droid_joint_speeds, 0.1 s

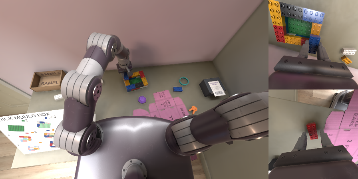R joints 73 29 53 99 -37 0 -62, 140 -447 45, 0 1 -100, -44 90 1, 46. L joints -16 52 23 72 0 33 33, 508 61 85, 0 0 -100, -30 95 0, 30. Torso joints 789. Base. Head 0 63. Camera 5 -2 844, 45 0 -89, 0 -100 0

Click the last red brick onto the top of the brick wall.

[-0.05, -0.03, 0.44, -0.46, -0.01, 0.02, 0.00, 0.51, 0.00, 0.11, 0.02, -0.07, 0.00, -0.06, 0.00, 0.78, 0.000, 0.000, 0.000, 0.00, 0.00, 0.00]
